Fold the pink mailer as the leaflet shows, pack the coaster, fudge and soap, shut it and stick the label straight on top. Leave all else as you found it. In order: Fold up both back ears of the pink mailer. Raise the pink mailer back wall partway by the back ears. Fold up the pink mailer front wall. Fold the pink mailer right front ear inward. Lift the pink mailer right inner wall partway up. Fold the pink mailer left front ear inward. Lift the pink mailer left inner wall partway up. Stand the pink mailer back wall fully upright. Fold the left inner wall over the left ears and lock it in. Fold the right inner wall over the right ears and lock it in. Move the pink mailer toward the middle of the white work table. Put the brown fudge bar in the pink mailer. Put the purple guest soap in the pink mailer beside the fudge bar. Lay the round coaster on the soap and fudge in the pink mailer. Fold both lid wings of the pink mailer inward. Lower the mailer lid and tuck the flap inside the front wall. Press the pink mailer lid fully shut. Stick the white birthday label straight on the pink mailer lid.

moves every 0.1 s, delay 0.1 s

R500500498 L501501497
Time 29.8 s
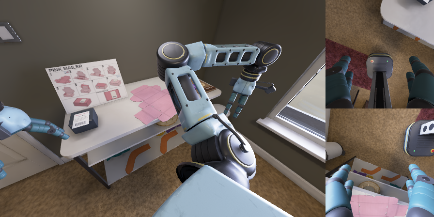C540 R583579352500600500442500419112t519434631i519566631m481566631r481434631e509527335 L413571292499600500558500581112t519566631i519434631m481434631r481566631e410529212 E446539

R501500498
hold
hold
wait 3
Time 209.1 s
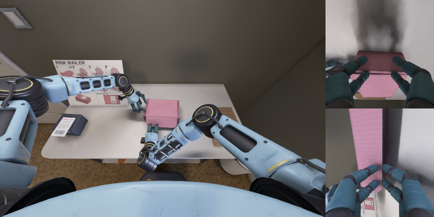C555 R488651323505536593497593464007t519489630i519512632m481512632r481490630e542586297 L468641353536593499501501600048t518532631i519468631m481470631r481532631e408557299 E500555

R502502504i500490496r500507497
Lm500492502
Rr500507498 Lm500491502
hold
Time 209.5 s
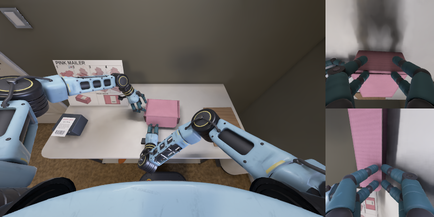C555 R488652324505532595498595468004t519490630i519510631m481510631r481491629e541588295 L469640354536593499501501600048t518532631i519468631m481470632r481532631e408557299 E500555

R502498505
R503491506500500500500e509500503 L501508499m500490501
R503483508e515500505
R503478509e518499506
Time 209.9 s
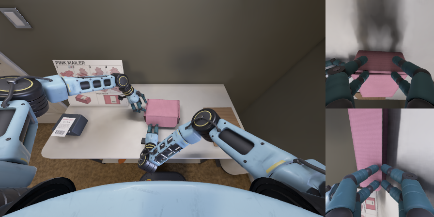C555 R488651324505532595498595468003t519491630i519510631m481510631r481492630e542588296 L469640354536593499501501600048t518532631i519468631m481469632r481532631e408557299 E500555

R503476510e517497507
R503476511e514493508
R503476512i500493497r500505498
R503477514t500501500m500494498r500504499 Lm500490501
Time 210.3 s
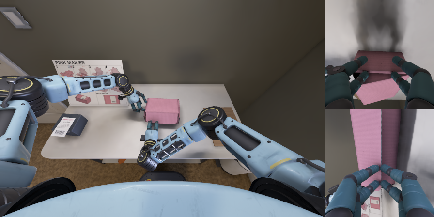C555 R488643326505532595498595468001t519492630i519509631m481509630r481492630e548587298 L469640354536593499501501600048t518532631i519468631m481469631r481532631e408557299 E500555

R502478515499501499500i500494498r500503499
R503480518498501499500t500499500i500495498m500495498
R503483519496500500500i500496498m500496498r500502499 L501507498501500502500m500490502
R503490521493500500500i500497499m500497499
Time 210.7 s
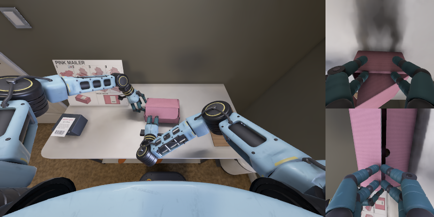C555 R489636330505533594498594467001t519491630i519509631m481509631r481491630e550583301 L469640354536593499501501600048t518532631i519468631m481468631r481532631e408557298 E500555

R503497520492500500500t500498501i500502500m500502500r500499501
R503500514494501500500i500503501m500503501r500498501
R502500508i500504501r500497502
Ri500502501
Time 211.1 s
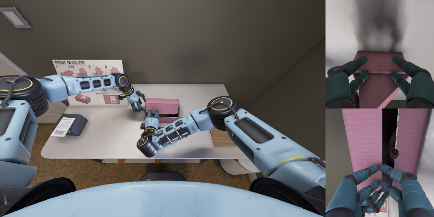C555 R489633335504539592498592461002t519491630i519509631m481509630r481492630e554580302 L469640353535593499501501600048t518532631i519468631m481468631r481532631e408556298 E500555

Rt500499501r500496502 Lr500501500
Rt500499501r500496502
hold
Rt500499501r500496502
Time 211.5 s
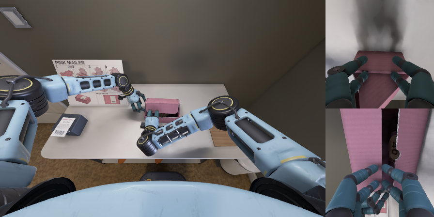C555 R489633335505540591498592460005t519490631i519511631m481511631r481491630e554580302 L469640353535593499501501600048t518532631i519468631m481468631r481532631e408556298 E500555

Rr500496502
R502498501497500500500t500498501r500495502
R503489496490499500500
R503479491481499501500t500498501i500501500m500501500r500494502
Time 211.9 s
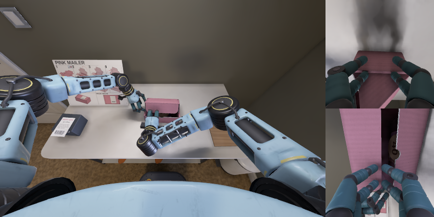C555 R489633335505541591498591459006t519489631i519511631m481511631r481490631e554580303 L469640353536593499501501600048t518532631i519468631m481468631r481532631e408556298 E500555

R503473490475499501500t500498500r500495501
R502472492472499501500t500497500i500502500m500502500r500494501
R501470494472499501500m500502500r500497500
R500468495475500501500t500497499i500504499m500504500r500499499 Lm500489502
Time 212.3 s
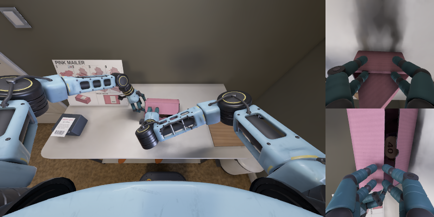C555 R490626332503562578498578438009t519487632i519512632m481512631r481485633e560575305 L469640353536593499501501600048t518532631i519468631m481468631r481532631e408556298 E500555

R500463495482500501500m500504500
R501460497488500501500t500496500i500506499m500506500r500498499
R502464505491500501500t500497500i500504500m500504500r500498499
R502473514492500501500t500495500i500505500m500505500r500496499 Lm500490502r500501501
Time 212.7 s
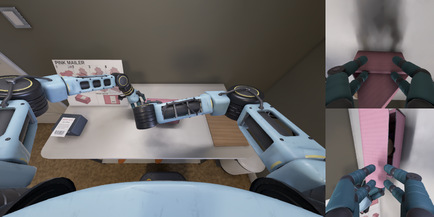C555 R489615329502579561497561421016t519484631i519516631m481516631r481484632e564570306 L469640353536593499501501600048t518532631i519468631m481468631r481532631e408556298 E500555

R502482525492500500500m500503500
R502488531492500500500t500495500i500504500m500504500r500495500
R502491533492500501500t500497500
R502493529493500501500 Lr500501500
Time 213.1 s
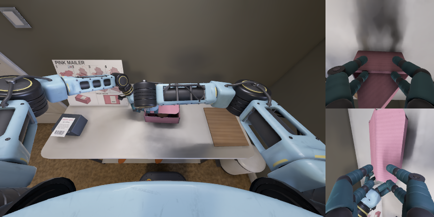C555 R490607336502585553497553415026t519479631i519521631m481521631r481480631e565566307 L469640353536593499501501600048t518532631i519468631m481468631r481532631e408556298 E500555

R502495519495500501500
hold
hold
hold
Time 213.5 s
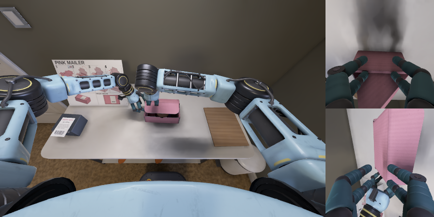C555 R490606344502589546496546411030t519477631i519523631m481523631r481477631e564564307 L469640353536593499501501600048t518532631i519468631m481468631r481532631e408556298 E500555

Lr500501499
hold
R502501500
Lm500490501
Lr500499500
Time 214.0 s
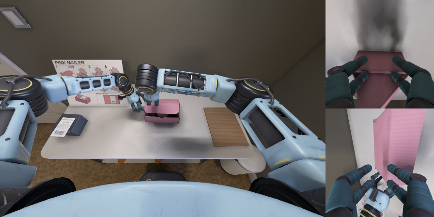C555 R490606344502588547496547412030t519477631i519523631m481523631r481477631e564564307 L469640353536593499501501600048t518532631i519468631m481468631r481533630e408556298 E500555

hold
hold
R501505496502500500500t500497500i500503500m500503500r500497500
R500510493504500500500t500495500i500505500m500505500r500495500
R500514490506500499500r500495500
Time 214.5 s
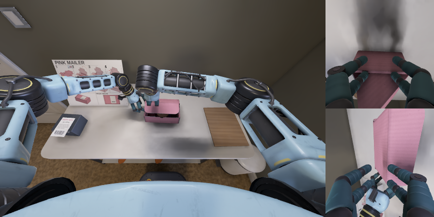C555 R490607343502588548496548412032t519476631i519524631m481524631r481476631e565564307 L469640353535593499501501600048t518532631i519468631m481468631r481532631e408556298 E500555

R500514489506500500500t500495500i500505500m500505500r500495500
R500516489506500500500
R500517491507500500500
R501519495512500499500
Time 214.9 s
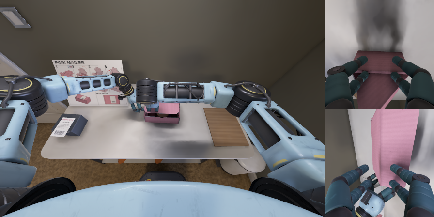C555 R490612340502584554497554416042t519470631i519529631m481529631r481471631e565567307 L469640353535593499501501600048t518532631i519468631m481468631r481532631e408556298 E500555

R501519498517500499500r500499500
R501522501521500499500m500501500
R501524503522500499500 Lm500490502
R501526505517500499500
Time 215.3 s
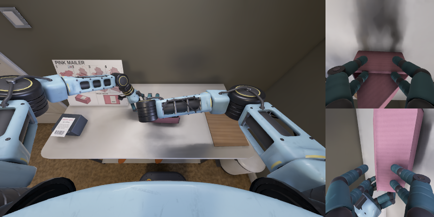C555 R490619340503571570497570429043t519470631i519529631m481530631r481470631e564570306 L469640353535594499501501600048t518532631i519468631m481468631r481532631e408556298 E500555

R501526505511500500500
R501526501
R501523497
R501516496
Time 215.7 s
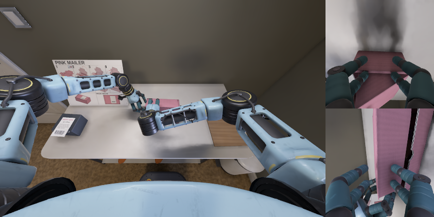C555 R490627341503562578497579438044t519470631i519530631m481530631r481470631e562575305 L469640353535594499501501600048t518532631i519468631m481468631r481532631e408556298 E500555

hold
Ri500501501
hold
hold
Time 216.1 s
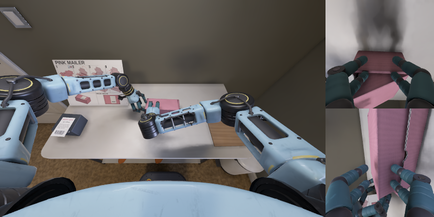C555 R490630340503562579497579438044t519470631i519530631m481530631r481470631e562576304 L469640353535593499501501600048t518532631i519468631m481468631r481532631e408556298 E500555

R501508498498500500500 Lm500489502
R502516494494500500500t500501500i500498500m500498500r500502500
R502521490488500500500i500499500m500499500r500501500
R504521489482500501500
R504517489478500501500e508500499
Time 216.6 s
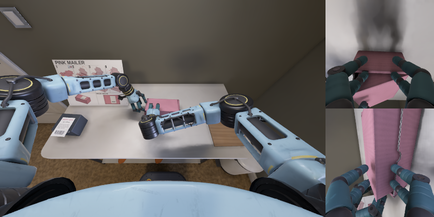C555 R490634338503566575497575434041t519470631i519528631m481528631r481471631e562578303 L469640353535593499501501600048t518532631i519468631m481468631r481532631e408556298 E500555

R506517490476499501500i500506501m500506501 L500506498
R507518493478500501500i500512503m500512503 L498498498501499502500
R508520495482500501500i500517504m500517504 L494489498501497502500
R508518497488500500500t500502500i500523505m500522505 L485479498
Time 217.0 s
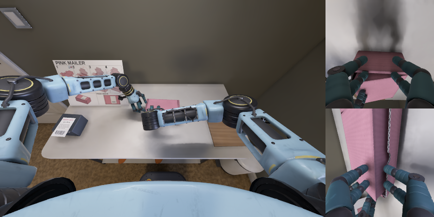C555 R491639335501583556497556417028t518470631i519514627m481514627r481470631e565578304 L468641353535594499501501600048t518532631i519468631m481466632r481532630e408556298 E500555

Ri500529506m500528506 L476471496m500503499
Ri500533507m500533507r500501500e502505498 L469469488m500508498e470481478
Ri500537506m500536506 L467470481m500509498e467481473
Ri500540506m500539506 L471473478
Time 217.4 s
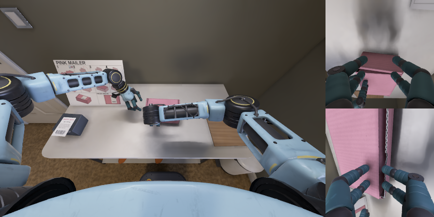C555 R491640334501588548497548412024t518472631i519512626m481513626r481471631e566578304 L461632352534594501498500600048t518532631i519468631m481462632r481532630e402552295 E500555

R508516503t500499500i500542505m500540505 L477478481
Ri500541504m500540503 L487487489
Ri500535501m500534501 L495495497
Ri500493500m500493500
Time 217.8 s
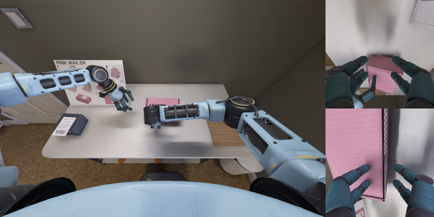C555 R493643334502589546497547412057t518472631i519545632m481544632r481471631e567579304 L452624345534594501498499600048t518532631i519468631m481467631r481532631e392547286 E500555

Rt500506499i500488501m500488501r500510498
Rt500515496i500471499m500471499r500522493
Rt500522493i500465495m500465494r500533487
Ri500467492m500467492r500528488
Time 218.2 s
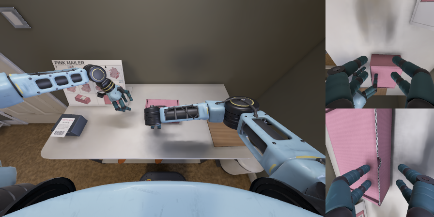C555 R492643334502588547497547412049t518476630i519541632m481540632r481476630e566579302 L451623343534594501498500600048t518532631i519468631m481467631r481532631e391547284 E500555

Rt500506498i500479494m500479494r500515495 L502501500
Rt500495502i500497498m500497498r500499501
Rt500504503i500510503m500509503r500504504
Rt500504503i500514504m500513504r500503504 L501500499
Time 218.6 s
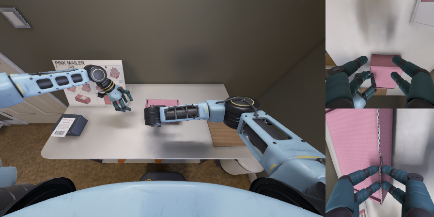C555 R492643334501588548497548412007t519488626i519512626m481512626r481492624e566579302 L452624344534594500498500600048t518532631i519468631m481467631r481532631e391547284 E500555

Rt500504501i500513503m500512503r500502503
Rt500504501i500508502
Ri500505501m500505501r500501502
R502499498t500503501i500504501m500504501r500499503 L493501495503500500500t500498500i500503500m500504500r500497500
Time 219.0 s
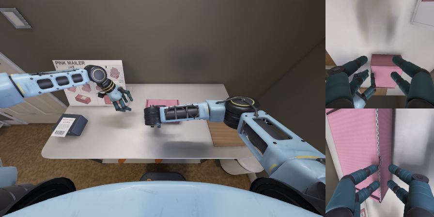C555 R492642334501588548497548412021t519488630i519526630m481524630r481492627e566579303 L452624344534594500498500600048t518532631i519468631m481467631r481532631e391547285 E500555

R504487495t500502500m500504501 L480502487508499502500t500494499i500509499m500509499r500491499
R507473501i500503501 L465503477513499503500t500497500i500504500m500504500r500496500
R509458512t500497500i500501500m500501500r500494501 L455503468516498504500t500493499i500511498m500511498r500489498
R520456515499500500500t500482501i500499500m500499500r500481501 L450503462518498504500t500501501i500497501m500498501r500503501
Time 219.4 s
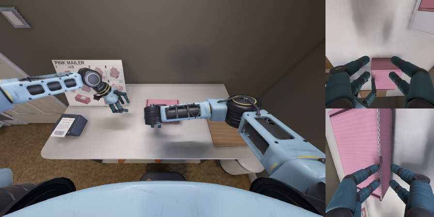C555 R493639333501588547497547412023t518490631i519529631m481528631r481491630e568577302 L446625340532594508497493600039t518528630i519473630m481473631r481527630e386547276 E500555

R537463507497500500500t500481501i500499500m500501500r500480501 L448504461519498505500
R553473495495500500500 L447505462520498505500t500502501i500495501m500496501r500505501
R561480487495500500500m500501500 L447506462520498505500
R564483482495501500500 L447506462520498505500t500497499i500505499m500505499r500496499
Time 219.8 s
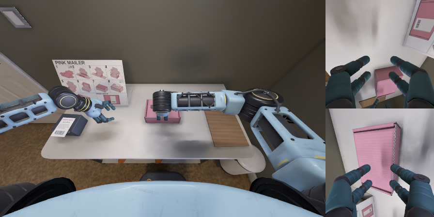C555 R504625336501589545497545411040t518473632i519529631m481529631r481474632e580571303 L428626328527591530496470595040t518529631i519472631m481472631r481528631e375554248 E500555

R564484481495501500500 L446506462519497506500t500494499i500510498m500510498r500490498
R557486482495500499500 L451505466517497505500t500498500i500503500m500504500r500497500e517499430
R544489486496500499500 L462504473513498504500t500493499i500509498m500509498r500491498e515490451
R532492490 L471503481510499503500t500501501i500496501m500496501r500504501e511486469
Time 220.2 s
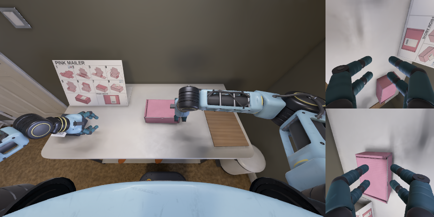C555 R525620331501592540497540408042t518471632i519529631m481529631r481471631e600566295 L409628316521583552496448585030t518524630i519478630m481479630r481522630e378559217 E500555

R526495492497501500500 L477503485508499503500m500495501e507482481
R525495492 L477503486507498503500e503465495
R524494492498500500500 L478502484507498502500t500501500i500498501m500497501r500502501e499445512
R521495493 L479502484507499502500e497433529
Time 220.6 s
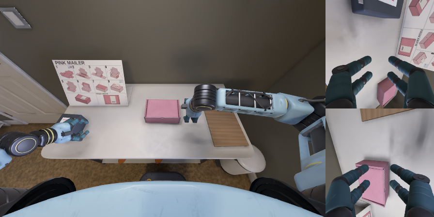C555 R535617327501593537496537407042t518471632i519529631m481529631r481471631e609564288 L399629310517577561497439579033t518525631i519475631m481476631r481525631e381551209 E500555

R518496494498500500500 L480502486508499502500e498439539
R517497495 L481503486508499502500e501458533
R516496495 L480503485508499502500e502477518
R515496494499500499500 L477503482509499502500t500499500i500502500m500503500r500498500e502489507
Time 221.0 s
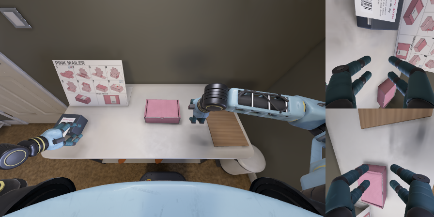C555 R542616326501594535497535406042t518471632i519529631m481529631r481471631e614562282 L392629306515572568497432573034t518525631i519475631m481475631r481525631e380531219 E500555

R510496495 L466504475512499503500t500496499i500507498m500508498r500493498e501497501
L455506468516498504500t500499500i500501500m500502500r500499500e498504502
L447507464518498505500t500495499i500507498m500507498r500493498e496511501
L447506464519498505500t500501500i500499500m500500501r500501500
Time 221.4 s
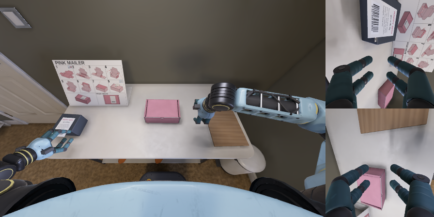C555 R545614324501594534497534406042t518471632i519529631m481529631r481471631e616561279 L380630298511562577499422563028t518523631i519479630m481479631r481522630e381528221 E500555

L453505468517498504500t500497499i500505499m500505499r500495499
L463503474514498504500t500501501i500498501m500497501r500502501
L478502483509499503500
hold
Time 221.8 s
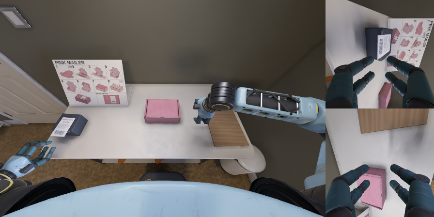C555 R546614325502594534497534406042t518471632i519529631m481529631r481471631e617561279 L364632287507546589502411546024t518521630i519481630m481481631r481519630e379534223 E500555

Lm500498500
hold
hold
R501500499
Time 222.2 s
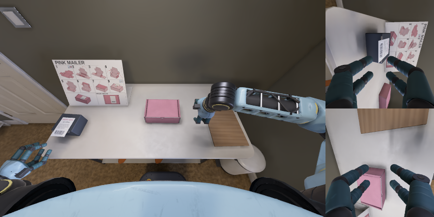C555 R545614325502594534497534406042t518471632i519529631m481529631r481471631e616561279 L361632285506542590503409542027t518522631i519479631m481478631r481522631e378536223 E500555

hold
L500499499
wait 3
L500505514
L499512528
L499517539
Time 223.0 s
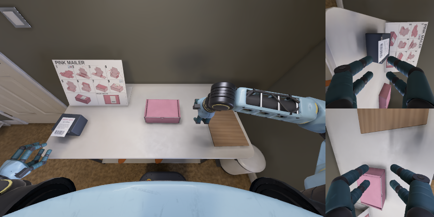C555 R546614325502594534497534406042t518471632i519529631m481529631r481471631e616561279 L361633287506542590503409542027t518522631i519479631m481478631r481522631e378537223 E500555

L499518540t500499500i500501500m500501500
L501516536r500499500
L502513529t500496500i500503500m500504500r500497500
L502508518t500496499i500505499m500505499r500495499
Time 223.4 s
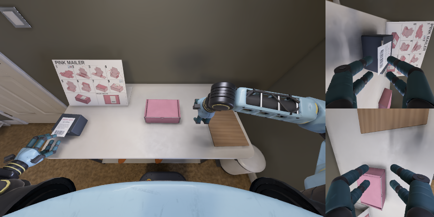C555 R546614324502594534497534406042t518471632i519529631m481529631r481471631e617561279 L360639300506542590503409542026t518522631i519479631m481478631r481522631e375545229 E500555

Lt500497500i500502500m500503500r500497500
Lt500496499i500506499m500506499r500495499
Lt500498500i500502500m500502500r500497500
Lt500497499i500504499m500504499r500496499
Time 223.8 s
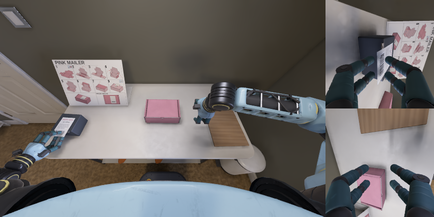C555 R546614324502594534497534406042t518471632i519529631m481529631r481471631e617561279 L360641305506542590503409542019t518518631i519483631m481483631r481518630e375547231 E500555

Lt500499501i500500501m500500501r500499501
Lt500497499i500504499m500505499r500496499
Lt500498501i500502501m500502501r500498501
Lt500497499i500504499m500504499r500497499
Lt500499501i500500501m500500501r500500501
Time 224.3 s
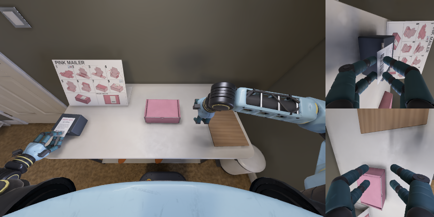C555 R546614324502594534497534406042t518471632i519529631m481529631r481471631e617561279 L360641305506542590503409542010t518513631i519487630m481487631r481513630e375547231 E500555

Lt500497499i500505499m500505499r500496499
Lt500498501i500502501m500501501r500498501
Lt500497499i500504499m500504499r500496499
Lt500499501i500500501m500500501r500500501
hold
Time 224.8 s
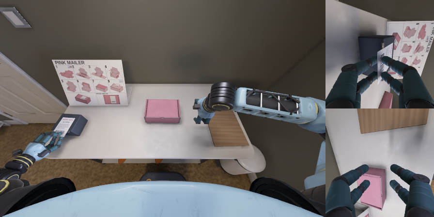C555 R546614324502594534497534406042t518471632i519529631m481529631r481471631e617561279 L360641305506542590503409542004t518510631i519490630m481490630r481510630e375547231 E500555

Lt500496501i500503501m500503501r500497501
Lt500495500i500504500m500505500
Lt500494500i500505500r500495500
Lt500498499i500501499m500502499r500499499
